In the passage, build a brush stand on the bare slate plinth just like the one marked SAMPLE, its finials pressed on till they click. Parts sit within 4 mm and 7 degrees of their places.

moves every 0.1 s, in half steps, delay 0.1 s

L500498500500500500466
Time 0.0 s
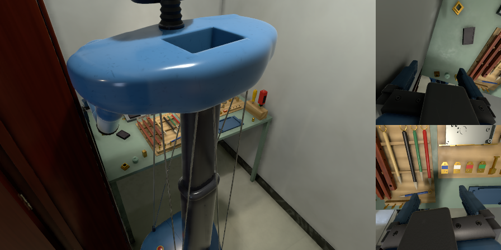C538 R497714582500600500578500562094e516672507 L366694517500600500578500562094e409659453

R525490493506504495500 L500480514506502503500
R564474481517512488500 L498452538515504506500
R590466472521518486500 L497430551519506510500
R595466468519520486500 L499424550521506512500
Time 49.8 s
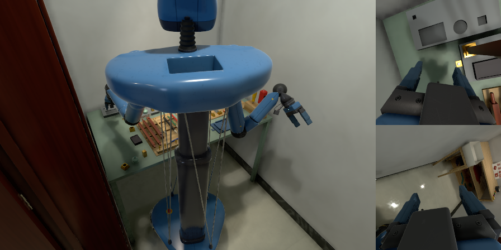C538 R662691494555564447514430430094e577711507 L355737607481594530598518503073e414696527

L461524563507512493500
L482550552506508495500
L498560534504504496500
L508550517
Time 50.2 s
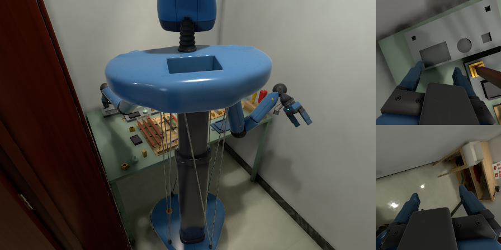C538 R662691494555564447514430430094e577711507 L350745618488593534599514497073e407687534

L509530507
L506514501
hold
hold
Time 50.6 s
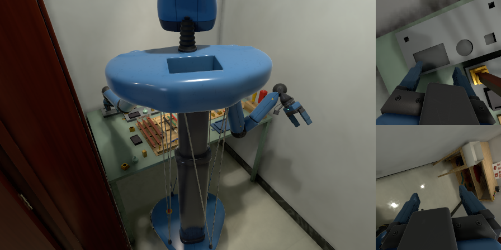C538 R662691494555564447514430430094e577711507 L351750619488593535599514497073e406685536

hold
L502514500502500502511
L502526500
L502528498
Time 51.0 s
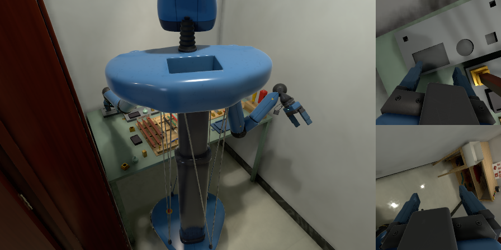C538 R662691494555564447514430430094e577711507 L351753619487593535599514497073e406686536

L500520500
L500518500
L500514500
hold
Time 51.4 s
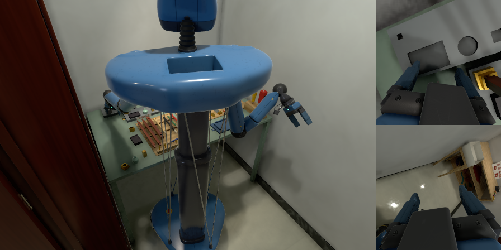C538 R662691494555564447514430430094e577711507 L351758619487593536599514498084e406684537

hold
hold
L498502498500488500510
L496504496500476500500
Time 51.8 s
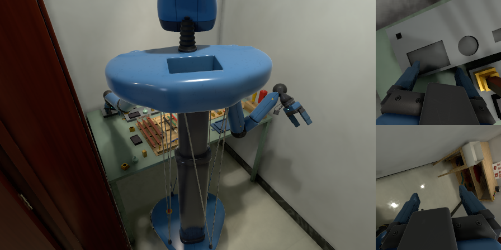C538 R662691494555564447514430430094e577711507 L351758619486593535599514501084e406685537

L493504495500474500500
L491504493500474500500
L478506486500474500500
L463506474500476500500
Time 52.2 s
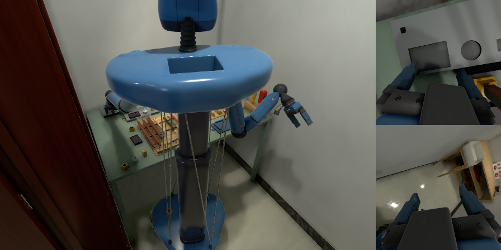C538 R663692493555564447514430430094e577711507 L351758619481593533598515515094e408685537

L456506467500476500500
L455506461500472500500
L459506454500468500500
L465508452500468500500
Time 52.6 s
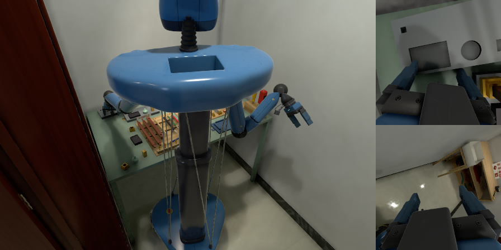C538 R663692494555564447514430430094e577711507 L346758614479592532596514525093e407687534

L470508449498468500500
L476508446498468500500
L480510444496466500500
L484510447496466500500
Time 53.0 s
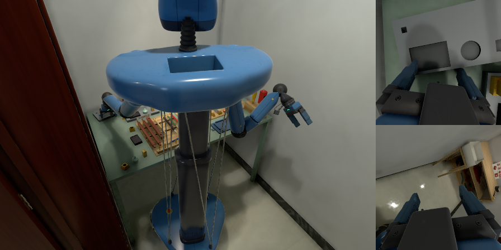C538 R663692494555564447514430430094e577711507 L343757607474592528591514538093e409692529

L491510455498468498500
L496510460498468498500
L500510462498468498500
L504510465498468500500
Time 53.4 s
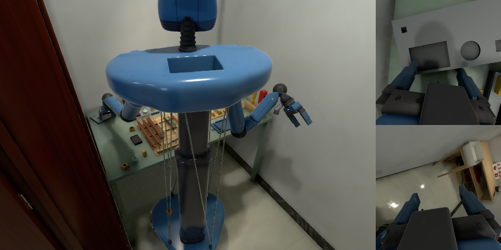C538 R662692494555564447514430430094e577711507 L344757602470592525586514550094e412696525

L509510469496468498500
L511510473498470496500
L514510478500470496500
L518510480500470496500
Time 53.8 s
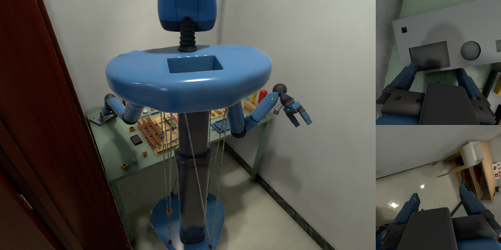C538 R662691494556564447514430430094e577711507 L346757599466592521578515560094e415698523

L516510482498470496500
L514510482500468496500
L514510484500468496500
L514510484500468496500
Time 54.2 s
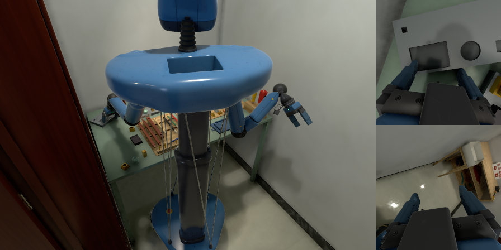C538 R662692494555564447514430430094e577711507 L350757597464592516570515569094e417700523

L514510484500466496500
L514510484500468496500
L509510487502474498500
hold
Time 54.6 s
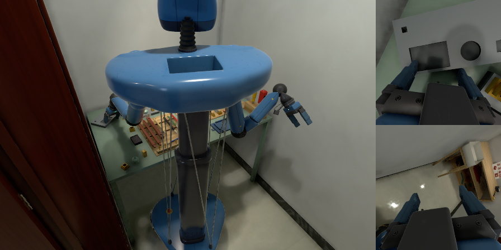C538 R662691494555564447514430430094e577711507 L352757596463592512562515577094e419700523

hold
L506510485500476496500
L514510480500470496500
L516512476500466496500
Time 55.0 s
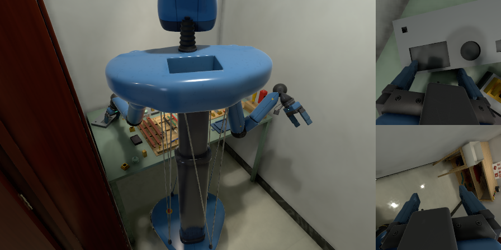C538 R662691494555564447514430430094e577711507 L354757596462592510558515580094e420701523

L515512470500466496500
L512512462500468498500
L512512459500468498500
L515512452500466496500
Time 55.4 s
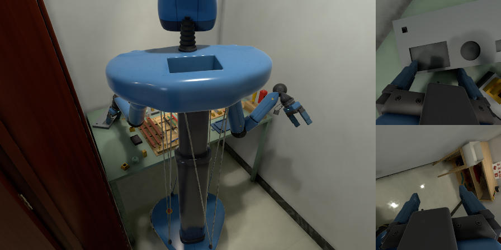C538 R662691494555564447514430430094e577711507 L357757592461592506547514587094e423703521

L515514450500466496500
L517514450498466496500
L517514452498466496500
L519514454498466496500
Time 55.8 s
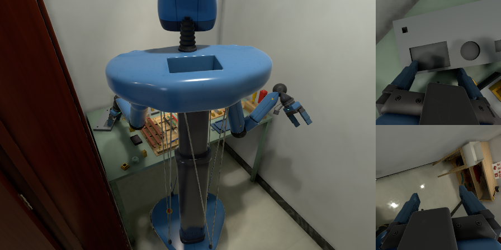C538 R662691494555564447514430430094e577711507 L360757586461592501534514593093e425705518

L519514454498466496500
L519514452500468496500
L518514446500470496500
L520516442497472494500
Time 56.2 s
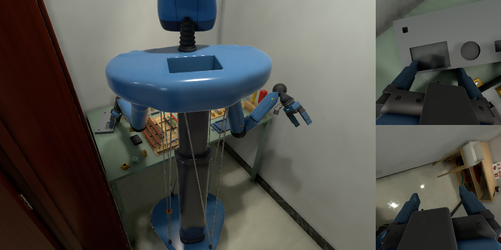C538 R662691494555564447514430430094e577711507 L363757580461592496522513597093e428707514

L520518442497472494500
L520518445500478496500
L520518447500486496500
L521516451
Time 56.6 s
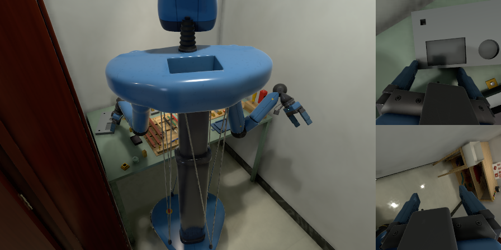C538 R662691494556564447514430430094e577711507 L367758569463592490511515598094e431710508

L520504460
L522500463
L522500465500500500500
L520500466
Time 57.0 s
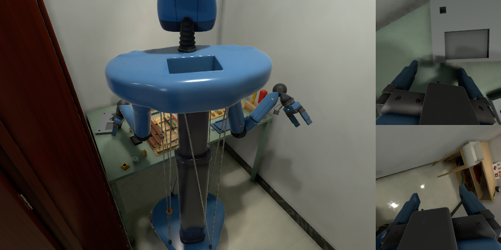C538 R662691494556564447514430430094e577711507 L371759561464593491509514599094e436712500

L520500466
L520500466
L520500466
L520500466
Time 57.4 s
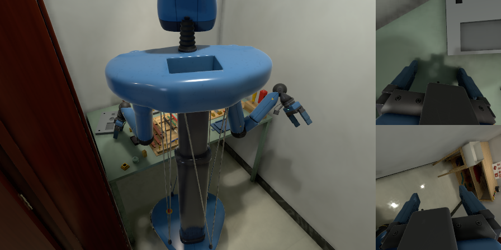C538 R662691494556564447514430430094e577711507 L376759554464593491510514599094e441714492

L522500465
L527500469500496500500
L531500472500494500500
L532500476500492500500
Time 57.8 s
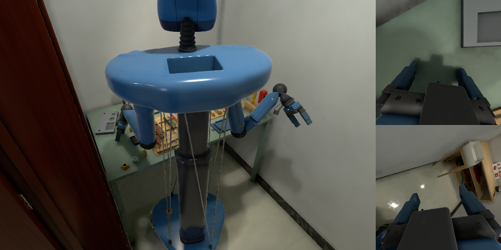C538 R662691494555564447514430430094e577711507 L382759547464593490507514599094e445715485

L534502476500490500500
L534500476500490500500
L532500476500490500500
L529500473500492500500
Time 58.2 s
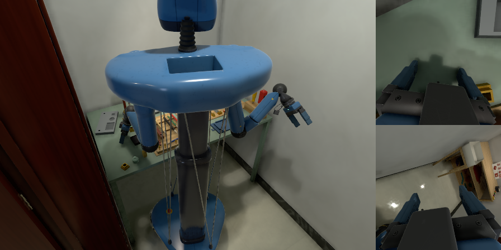C538 R662691494555564447514430430094e577711507 L388759542464593488501513599094e448715481

L527500473500494500500
L516500482498496498500
hold
hold
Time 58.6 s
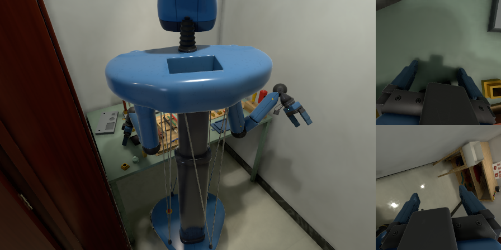C538 R662691493555564447514430430094e577711507 L393759537465593486497514599094e451714476

L500502500500500500500
L500498500
L494488501
L487476505
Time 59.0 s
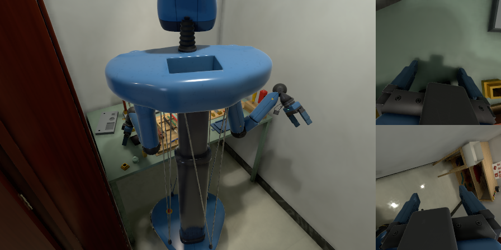C538 R662691494555564447514430430094e577711507 L392758538465593486497514599094e450714476

L470456521498506502500
L456442541498514502500
L452444560502518498500
L453454571508520495500
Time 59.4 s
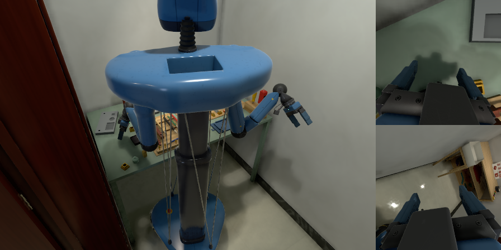C538 R662691494555564447514430430094e577711507 L386748544464592488503514599094e447715483

L454464577511522491500
L455474581510522485500
L453482582508520481500
L451490582504520479500
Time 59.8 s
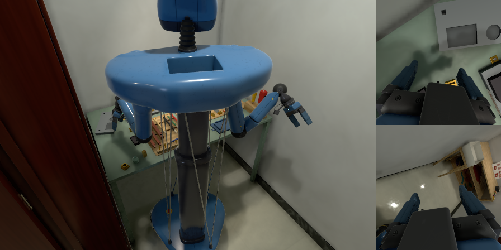C538 R662691494555564447514430430094e577711507 L374741564474596501522505597094e433711502

L452498578500518480500
L456506573496514480500
L464528558494508483500
L477546543497506488500
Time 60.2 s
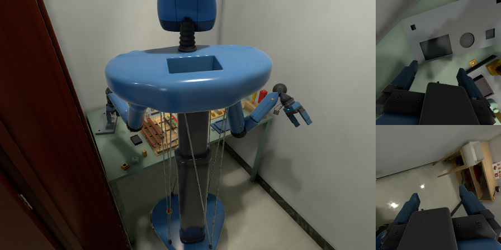C538 R662691494555564447514430430094e577711507 L364743580489599500533504594094e419703518

L488544523497504494500
L497530506
L502516500
hold
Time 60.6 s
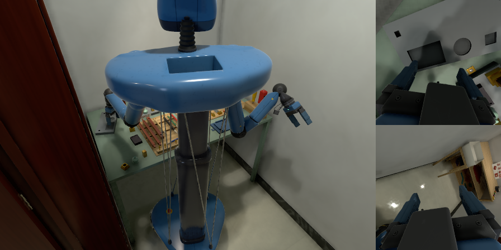C538 R662691494555564447514430430094e577711507 L363751583491600499535504594094e417701521

hold
hold
L500512500
L500524500
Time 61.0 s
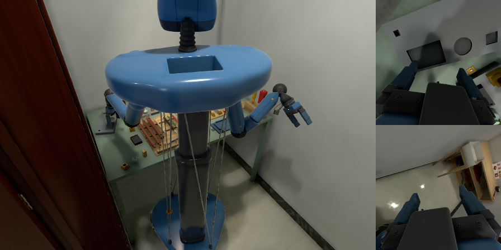C538 R662691494555564447514430430094e577711507 L363752583491600499535504594094e417701521

L500526498
L500522498
L500518500
L500514500
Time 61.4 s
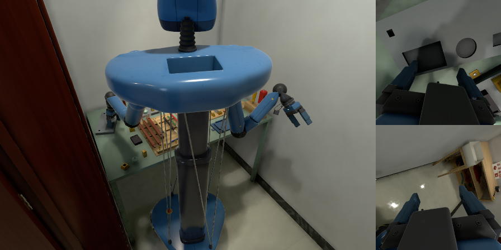C538 R662691494555564447514430430094e577711507 L363756582491600499535504594094e417701520

hold
L500502500
hold
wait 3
L501502494502490500500
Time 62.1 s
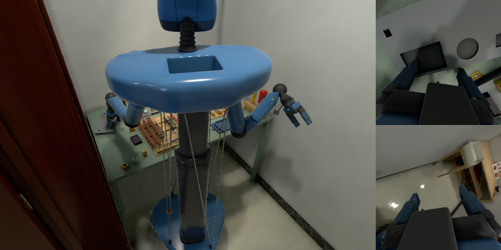C538 R662691494555564447514430430094e577711507 L363758583491600499535504594094e417701520

L503502488502480500500
L506504481500478498500
L508506481500480498500
L512506477500484498500
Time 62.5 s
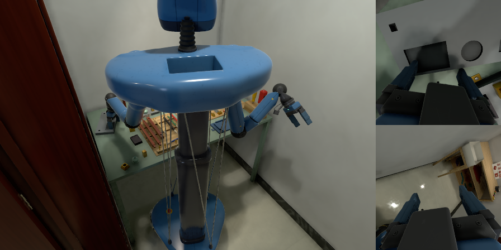C538 R662691494555564447514430430094e577711507 L363758581491600499524503597093e418702519

L516506466498486498500
L521508455498484498500
L525508449498484498500
L526508445498484498500
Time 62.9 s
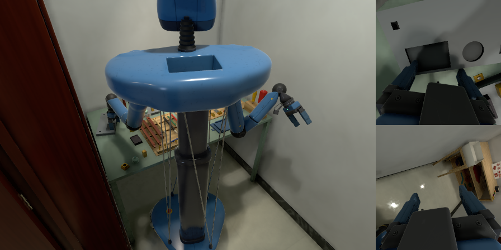C538 R662691494555564447514430430094e577711507 L365758577491600499518502598092e422705514

L526508445496482498500
L526508445496482496500
L526508445496484496500
L528508447496482496500
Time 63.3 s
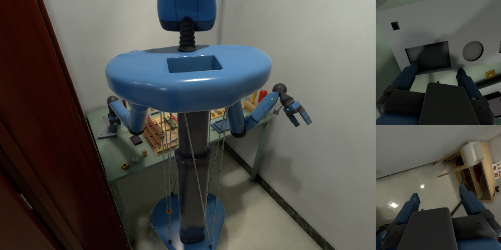C538 R662691494555564447514430430094e577711507 L370758569491600499514502599092e426709507

L530508444496482496500
L532508444498482498500
L530508444496484498500
L532508446496486496500
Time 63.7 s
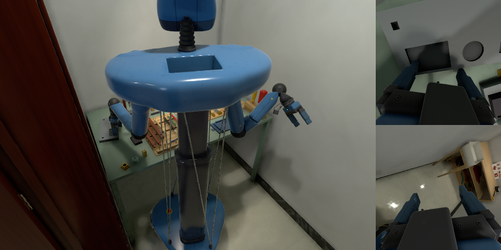C538 R662691494556564447514430430094e577711507 L374758562490600499509502600092e432711501

L533508450498484496500
L533508450
L535510448496486496500
L537510448
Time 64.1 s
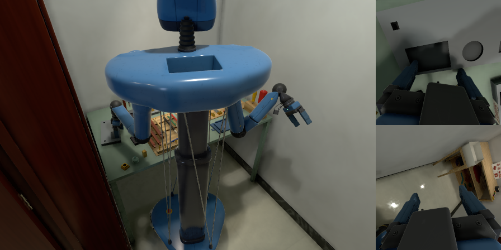C538 R662691494556564447514430430094e577711507 L379757556491600499506501600092e436713496

L537510450496488496500
L539510449496488496500
L541510449
L541510447495490494500
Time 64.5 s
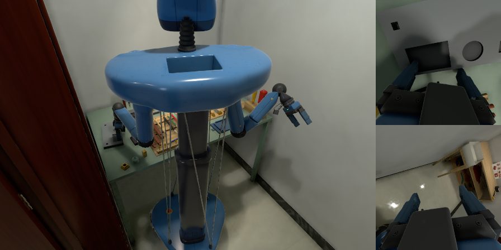C538 R662691494556564447514430430094e577711507 L385757548490599498503502600091e443714488

L543510449
L539510451
L534510458498490496500
L523510469
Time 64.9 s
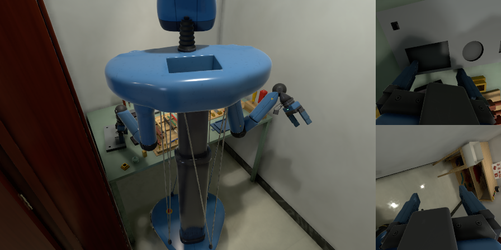C538 R662691494556564447514430430094e577711507 L391758541491600498501502600092e448715481

hold
L510510483
hold
L507508487496496496500
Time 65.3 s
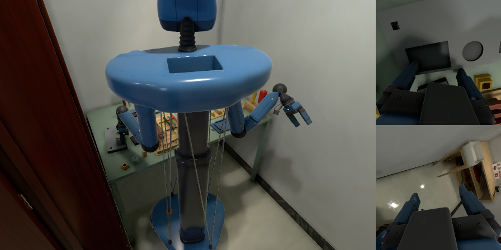C538 R662691494555564447514430430094e577711507 L392758539491600498500502600092e449715481

L502504498498506498500
L497498510502516502500
L495488511502514502500
L496480504
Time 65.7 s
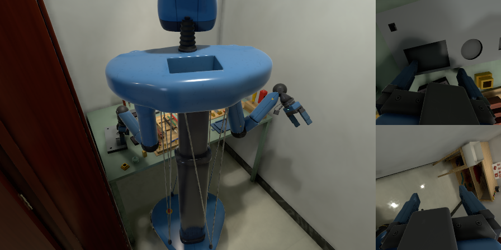C538 R662691494555564447514430430094e577711507 L392757540490599499508502600094e448715481

L498472502
L498466504500502500500
L502466516502514504500
L503468532507528505500
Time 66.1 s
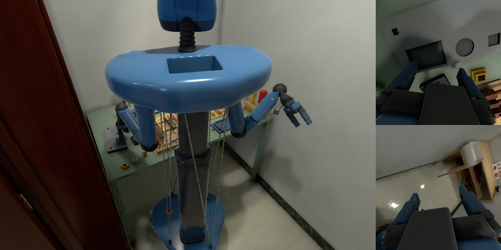C538 R662691494556564447514430430094e577711507 L391751542490599500511502599094e447715483

L506472538507536507500
L506474538507536507500
L508474535507536507500
L508474535507536507500
